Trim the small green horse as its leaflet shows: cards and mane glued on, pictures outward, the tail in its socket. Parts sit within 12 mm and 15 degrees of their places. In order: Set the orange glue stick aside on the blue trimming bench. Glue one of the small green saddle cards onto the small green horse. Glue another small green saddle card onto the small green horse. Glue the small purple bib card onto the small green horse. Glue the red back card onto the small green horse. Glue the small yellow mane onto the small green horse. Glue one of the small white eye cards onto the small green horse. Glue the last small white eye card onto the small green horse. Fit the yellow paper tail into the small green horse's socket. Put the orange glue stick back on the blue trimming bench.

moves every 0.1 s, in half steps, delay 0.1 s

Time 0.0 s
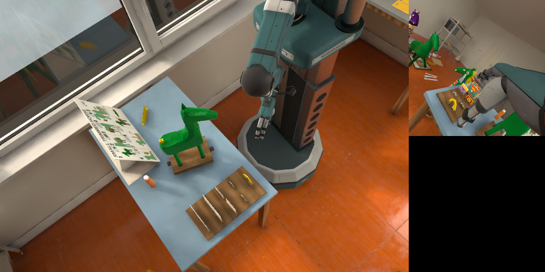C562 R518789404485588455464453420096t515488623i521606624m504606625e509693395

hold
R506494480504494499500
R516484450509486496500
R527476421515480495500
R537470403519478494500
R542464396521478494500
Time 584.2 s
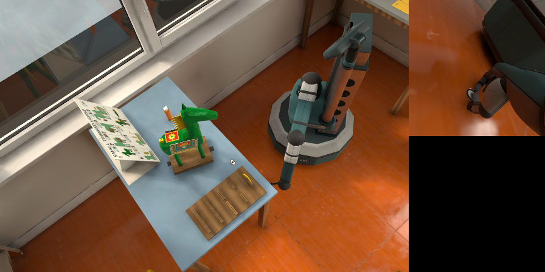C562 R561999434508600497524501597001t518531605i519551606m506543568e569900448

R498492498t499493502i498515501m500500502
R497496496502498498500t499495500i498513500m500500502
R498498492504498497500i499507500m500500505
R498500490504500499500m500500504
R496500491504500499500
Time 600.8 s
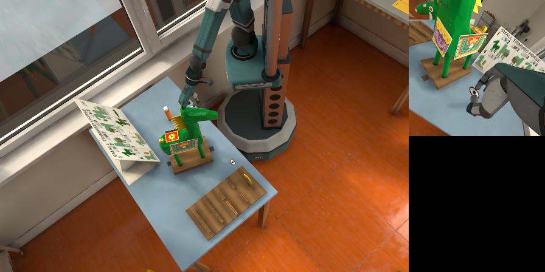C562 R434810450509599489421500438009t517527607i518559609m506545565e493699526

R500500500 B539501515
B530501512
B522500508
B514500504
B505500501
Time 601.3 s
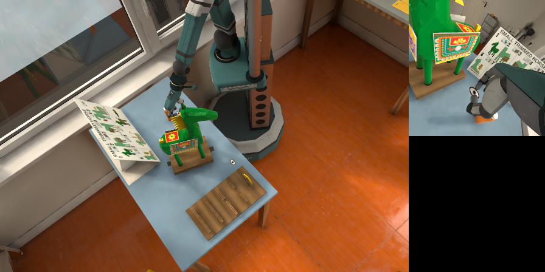C562 R419810445510599490425500434009t517527607i518559609m506545565e474699524

B500500492
B499500478
B500500462
R498500502 B500500449
B500500439
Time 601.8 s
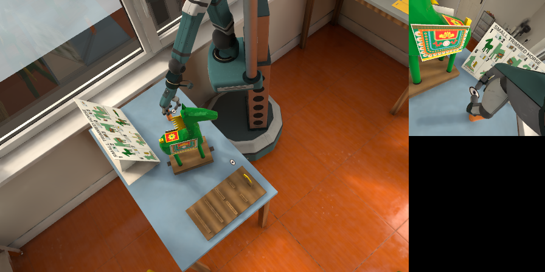C562 R413810450509599489421500439009t517527607i518559609m506545565e472699525

R498500502 B500500432
R498500500 B500500429
B500500430
B500500436
B500500444
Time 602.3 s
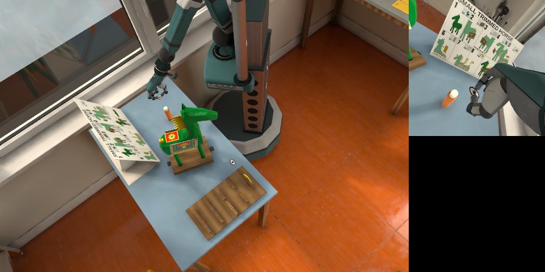C562 R394810473506599487408500461009t517527607i518559609m506545565e471699531

B500500456
B500500470
R500500500 B500500485
R502500498
hold
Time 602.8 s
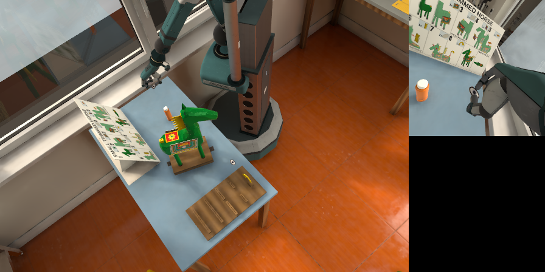C562 R386810489504599487403500475009t517527607i518559609m506545565e471699535

hold
hold
R496528491498498502500
R490558482499496506500
R490578480499494506500
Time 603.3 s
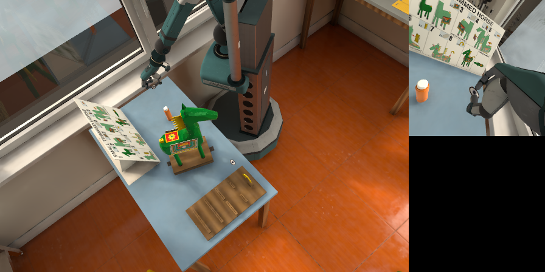C562 R386812488503599486403499474009t517527607i518559609m506545565e469699534

R494584481498494509500
R500584482498494509500
R503584485497494507500
R502574491499496504500
R504560497
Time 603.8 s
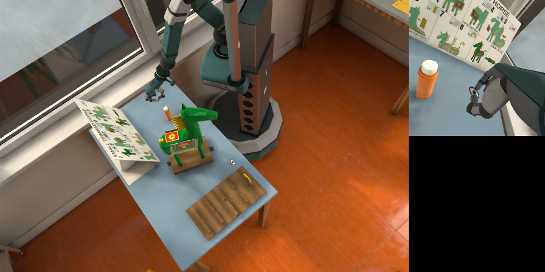C562 R384832483498599485405493469009t517527607i518559609m506545565e448707522

R502546500498500502500
R502536500
R500526500
R500518500
R500510502
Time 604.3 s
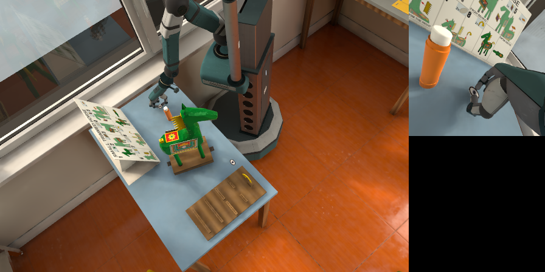C562 R385847482496599484406491468009t517527607i518559609m506545565e438714517

hold
hold
hold
R500502500
hold
R500502500
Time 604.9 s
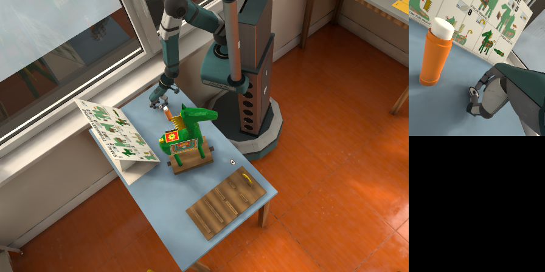C562 R385848482496599484406491468009t517527607i518559609m506545565e436715516

R500502500
R500502500
R500502500
R500502500
R500502500
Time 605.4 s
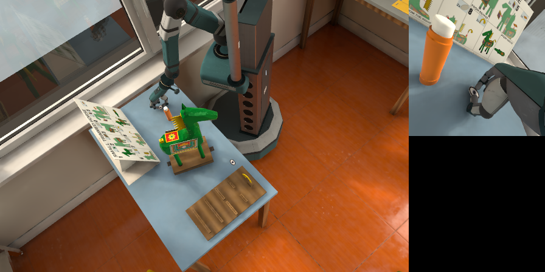C562 R385849482496599484406491468009t517527607i518559609m506545565e436716516

hold
hold
hold
Ri501494496
hold
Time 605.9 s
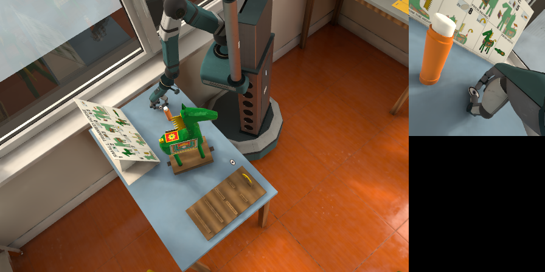C562 R385849482496599484406491468009t517527607i518559609m506545565e436716515

hold
R500502500
hold
R502502500
R502502500
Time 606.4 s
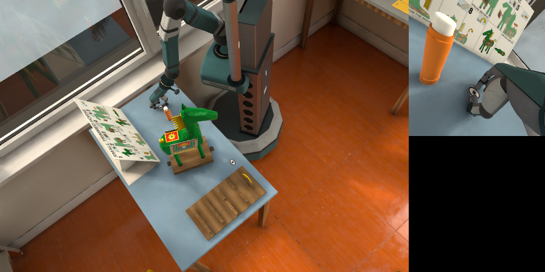C562 R385849482496599484406491468010t517527607i518559608m506545565e435716515

R500504500
hold
hold
R500504500
hold
hold
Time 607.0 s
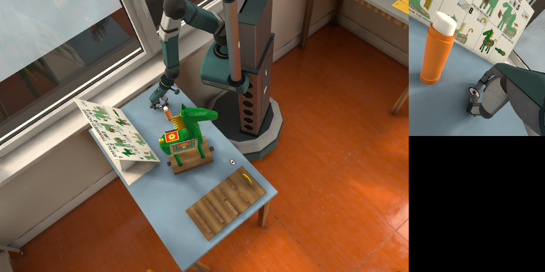C562 R385849482496599484406491468010t517527606i518559608m506545565e435716515

hold
R500496500
R500488500
R500478498
R498468498
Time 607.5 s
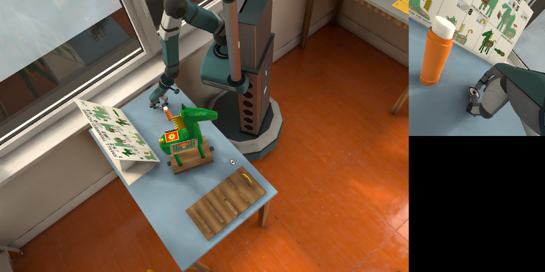C562 R385848482496599484406491468010t517527607i518559608m506545565e436715516

R498456500
R500446500
R500432500
R500420498
R500412498502498500500
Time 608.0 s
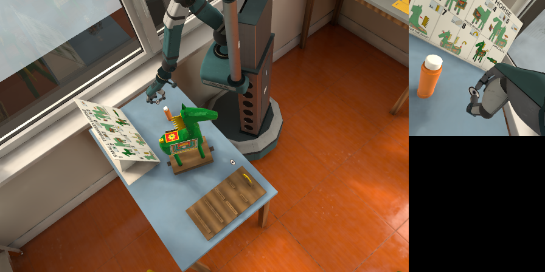C562 R384833482496599484406491468010t517527607i518559608m506545565e447707522

R503414493
R518426476500492500500
R532444455502486500500
R541466441502480500500
R548488433502478500500
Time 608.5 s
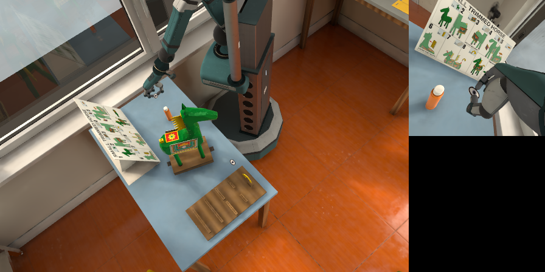C562 R389813475497599485409491460010t517527607i518559608m506545565e465700530

R550506433502478500500
R549518439502480500500
R538528456500486500500
R527532470500490500500
R515530485
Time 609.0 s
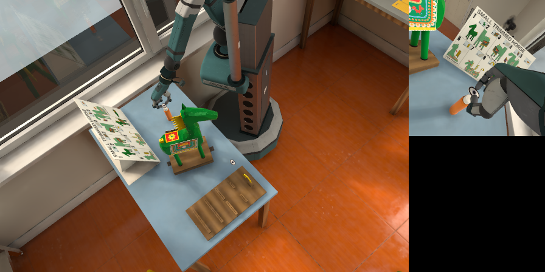C562 R400817461500599487417492445010t517527607i518559608m506545565e466701526

R509524492
R505514497
hold
hold
R500498500500500500500
hold
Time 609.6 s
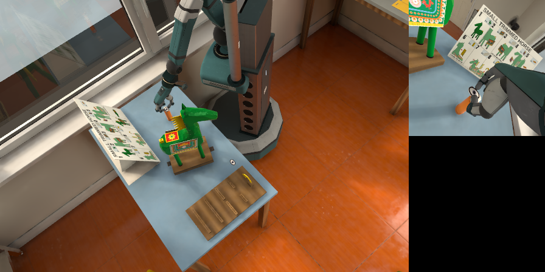C562 R402821460500599487418493443010t517527607i518559608m506545565e463702523

hold
R500502498506496499500
R500504498510492498500
R500504500508494498500
R500504500
R500504500
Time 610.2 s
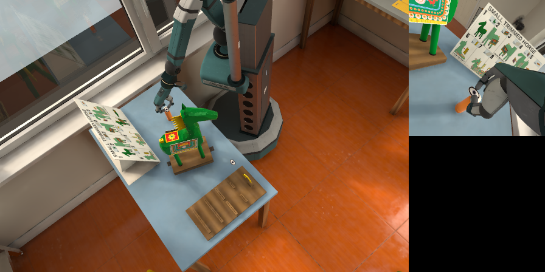C562 R402822460502600491420496440010t517527607i518559608m506545565e462702522

R500504500
R500504500
hold
R500502500t501503499i501496499
Ri500498501
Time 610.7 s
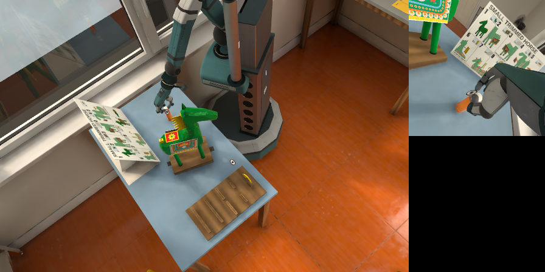C562 R401823460502600492420496440006t516529605i519554606m506544565e462703522

Rt501503501i500498502m500499510
Rt501504501i500497501
Rt500504501i500498501
Rt500505500
Rt500505500
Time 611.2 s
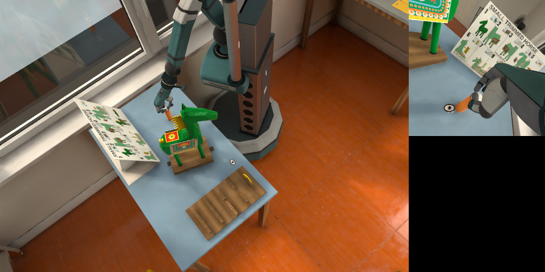C562 R401823460502600492420496440000t518533606i519551608m506543574e461703522

Rt500505500
R504496497502498500500t500505500
R511490494504492501500t500505500
R518486490507486503500t500500499
R526488487511480504500t501502498i501497498m500500498
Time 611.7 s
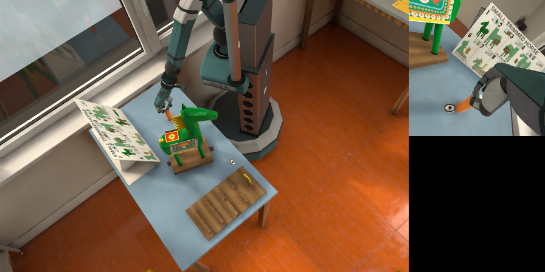C562 R402822459502600493422497438000t517540607i519552608m506543574e462702522

R530490486513474505500m500500497
R534492485513472505500m500500497
R536494485515470505500t500502499m500500497
R536494485515470505500m500500497
R534494487513472505500
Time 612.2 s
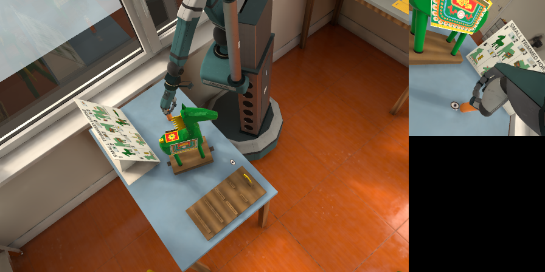C562 R409820456498600504437502423000t518540606i520551608m506543571e466701523

R531496490511476504500
R521498494509482502500m500500499
R511498496
R505500497500498500500
R502500500t500501499
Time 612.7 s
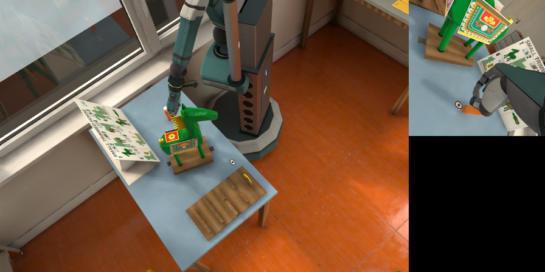C562 R416818454492599513455508411000t518540606i520551608m507544569e468701523

hold
Rt503501500i499502501m500500501
Rt521512501i497519511m499500517
Rt538526495i497560510m498520547
Rt541540483i504580495m496571553
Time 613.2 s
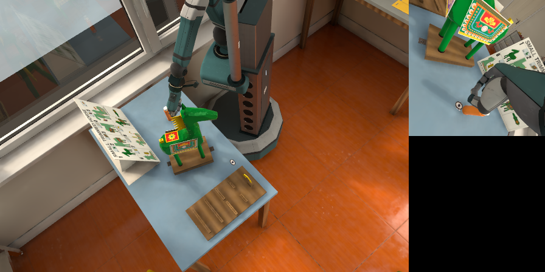C562 R416818454492599513455508411000t529544608i517562615m506542578e468701523

Rt525546472i508569480m498603520
Rt503543470i509536478m500585491
Rt491529479i506512488
Rt495511490i502503497m501510493
Rt496495504i495483514m500480512
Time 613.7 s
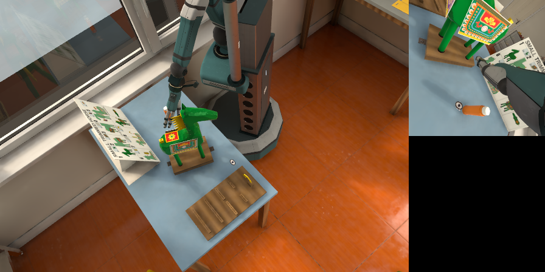C562 R416818454492599513455508411026t559602574i526639602m504646609e468701523

Rt494478512i491448527m500431514
Rt484464513i492419523m501404481
Rt472455504i497427509m502423454
Rt472462496i501457498m502465454
Rt480475496i501484497
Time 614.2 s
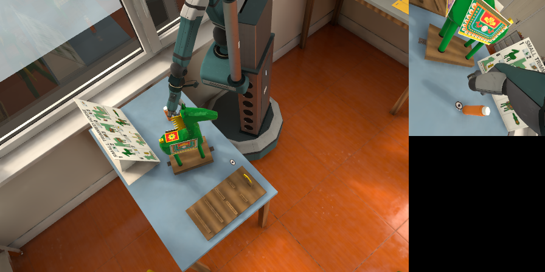C562 R416818454492599513455508411000t543570587i516566629m505551598e468701523

Rt489488496i500496499m500499493
Rt496497498
R498510500501494504500t498498499i500497499m500500499
R496528503504484509500t499499499
R495544507507476515500
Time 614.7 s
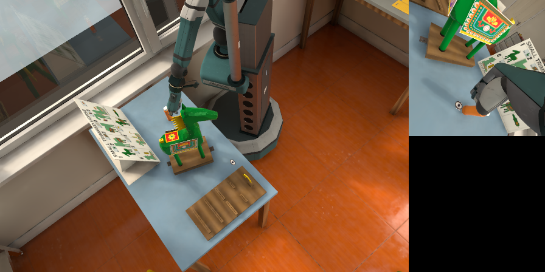C562 R416820454489598514458508410000t522545582i517549625m506544575e468701523

R494552509506470521500t499500499
R492558512507470523500
R489560515506474521500
R487554517504480518500
R489544515501488514500
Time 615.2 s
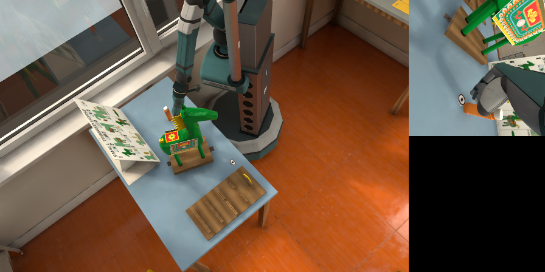C562 R413835457467593515480509402000t521544581i517548625m506544575e460705514

R492536512500496508500
R493528507
R497522505
R498516502
R498512500
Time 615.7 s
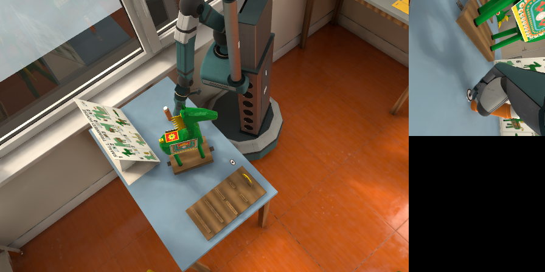C562 R411844460462592514483508402000t521544581i517548625m506544575e454710507

R498508500
R500504500
Ri500499500
R502502502
R504502501500502498500
R508502500499506494500
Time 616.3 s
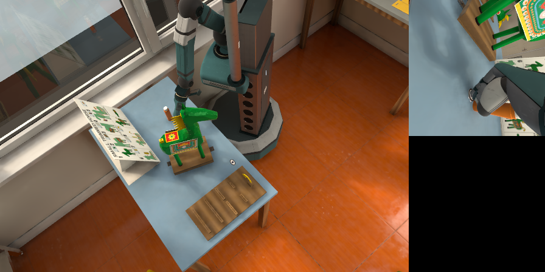C562 R411845460462592514483508402000t521544581i517547624m506544575e453711506

R510500500498508492500i500501500
R515500501498508492500i500502501
R516500501496510491500
R518500500496510491500
R518500498498510488500
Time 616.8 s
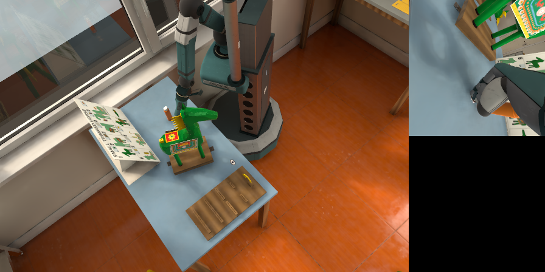C562 R414845460469594514477507403000t521544580i518547624m506544575e454710506

R518500498498512488500
R516500501498512490500
R516500501498510490500
R518498498498510490500
R518498498498510490500
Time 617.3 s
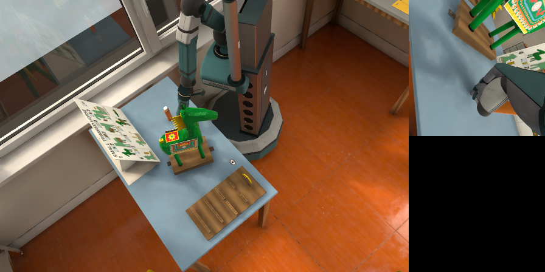C562 R419845460480597514468507406000t521544580i518547624m506544575e455709507

R516500501498510490500
R513500502498508492500
R508500500499506494500
R506500499
hold
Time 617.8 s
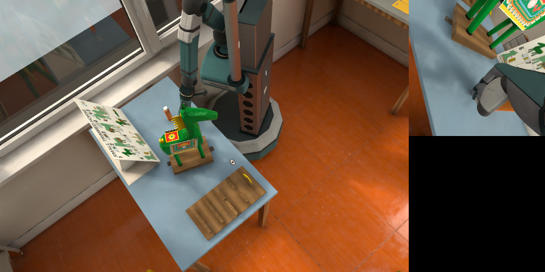C562 R423845460489598514461509409000t521544580i518547624m506544575e457709507

R500498500
R500492500
R500486500
R500482500
R500476500
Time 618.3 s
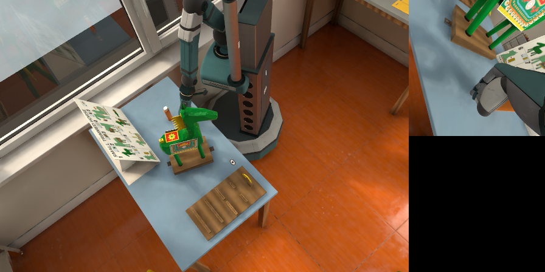C562 R424843460489598514460509409000t521544580i518547624m506544575e458708508

R500470500
R500474500
hold
hold
hold
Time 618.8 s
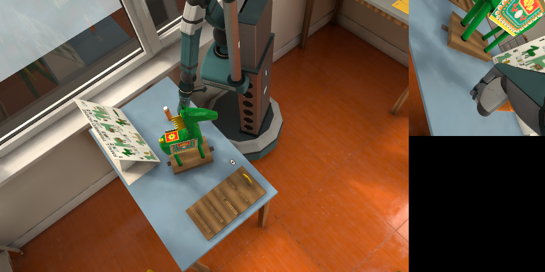C562 R424838460489598514460509409000t521544580i518547624m506544575e462705513

hold
Rt500500502i499504501
Rt499498517i498512503
Rt497481538i497533504
Rt494458541i497552500
Rt496448525i500543498
Rt498460507i501526496
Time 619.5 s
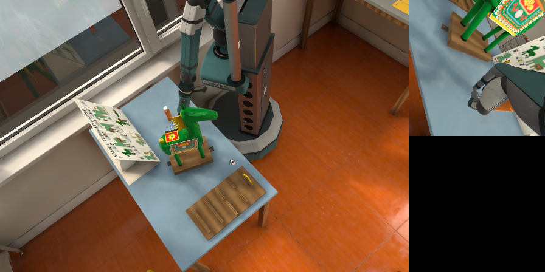C562 R424838460489598514460509409003t519537608i515566628m506544575e462705513

Rt500481499i501513497
Rt500493499
Rt500497499
hold
hold
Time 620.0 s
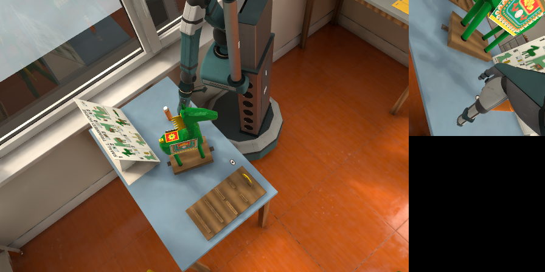C562 R424838460489598514460509409071t516489623i516605624m506544575e462705513

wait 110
Rt500505501i500496501
Rt500516501i500483498
Rt499516499i499483497
Rt499513495i499485491
Rt500511489i501487485
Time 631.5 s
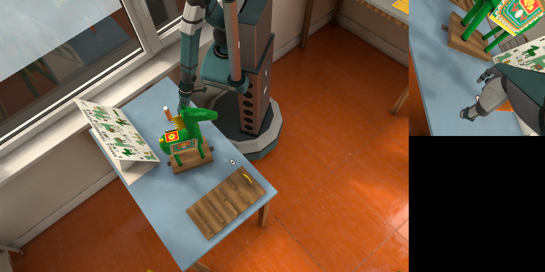C562 R424838460489598514460509409048t515503623i515588622m506544575e462705513

Rt501511484i502489487
Rt501511487i502490492
Rt501512493i500498498
Rt500506499i500499500
Rt500504499i501493499m500500498
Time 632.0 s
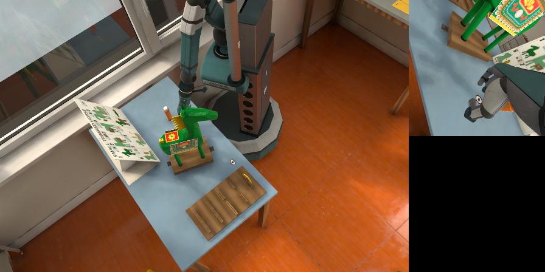C562 R424838460489598514460509409024t517520607i517574608m506544575e462705513

Ri500496500m500500499
Rt500502499
Rt500501499i500497499
Rt500499500i500501500m500500501
Rt501500500
hold
Rt500501500
hold
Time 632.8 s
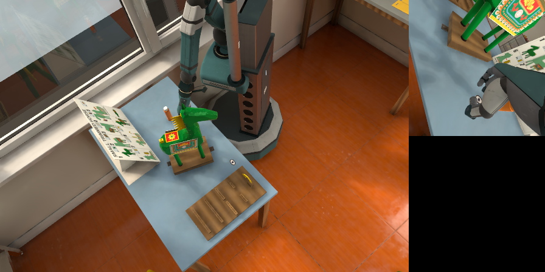C562 R424838460489598514460509409019t517523606i517570607m506544574e462705513

hold
R496500499498500500500
R491502496496502503500
R487506495495500505500
R485506495493500507500
R485506495493500506500
R485506495495500505500
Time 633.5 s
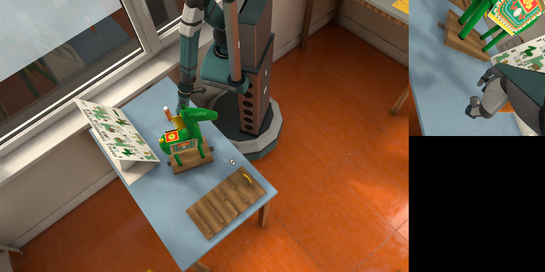C562 R421839458487598511460505409019t517524606i517571607m506544574e460706512

R485506495495500505500
R485506497495500507500
R485506499495500507500
R485508499495500507500
R484508501497500507500
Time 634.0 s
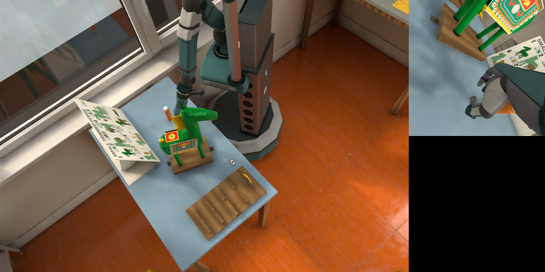C562 R417840457481598507460498409019t517524606i517571607m506544574e457708509

R484508503499500506500
R487508505501498504500
R487510507501498504500
R485510507501500504500
R486508509501500504500
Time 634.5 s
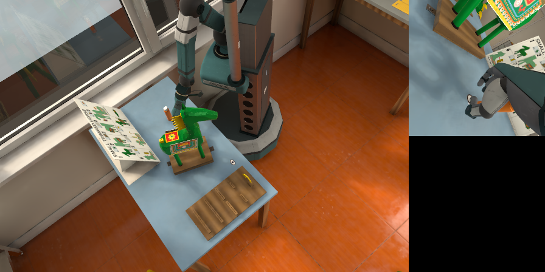C562 R413843458476597505461495408019t517524606i517571607m506544574e453710507

R487506509
R489504506500502502500
R493502504
R496502503
hold
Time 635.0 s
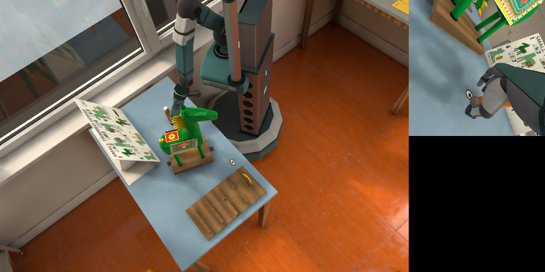C562 R409844459474596506460495409019t517524606i517571607m506544574e451711506

hold
R498508502500504498500
R495518503499506496500
R495520503499506496500
R496518503
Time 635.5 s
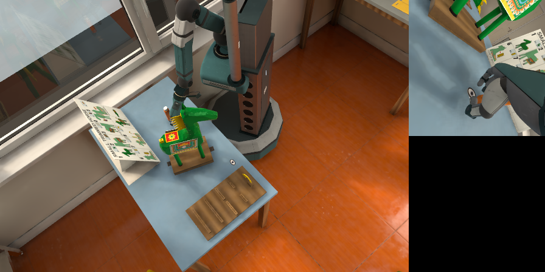C562 R409847460476597506457495410019t517524606i517571607m506544574e449713505

R496514503500504498500
R496508501
R498504500
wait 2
Rt501510501i501490500
Rt500502500i500498499m500500499
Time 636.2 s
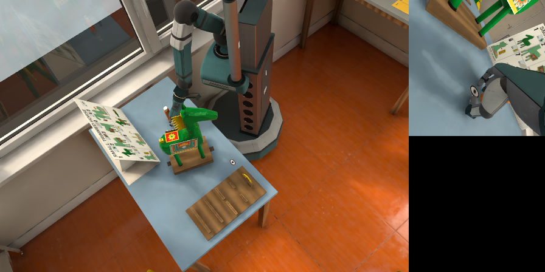C562 R408850460477597507455496411018t517524606i517571607m506544574e447715503

Rt500503500i500497499m500500497
R502504500t500502499i500499499
Rt501502500m500500497
Rm500500497
Rt501502500i500498500m500500497
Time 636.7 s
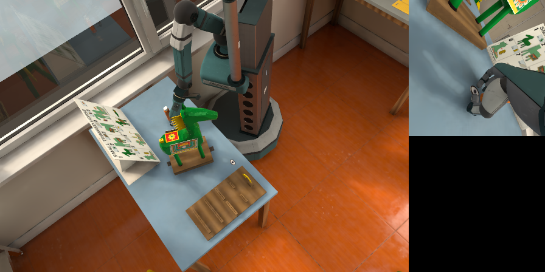C562 R408850460477597507455496411010t516529605i518565607m506544571e447715503

Ri500498500m500500497
Rt501502500i500498500m500500497
Rt501502500i500498500m500500497
Rt501502500m500500497
R500500500m500501498
Rt501502500i501497499
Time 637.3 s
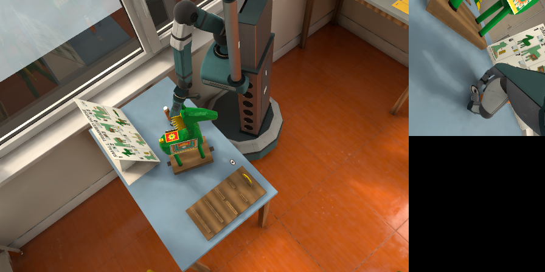C562 R408850460477597506455495411007t517531605i518563607m506544566e447715503

Rt500503500
hold
hold
hold
R502502500
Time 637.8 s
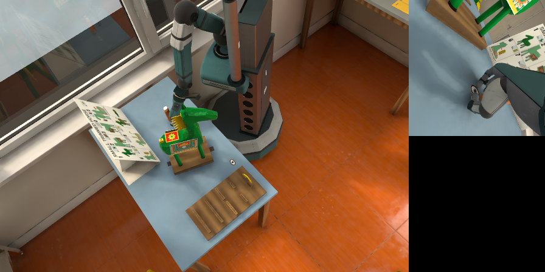C562 R408850460477597506455495411007t517532606i518563607m506545564e447715503

R504502499
R508502498498500498500
R511502496497502496500
R511502496497504495500
R513502495496506493500
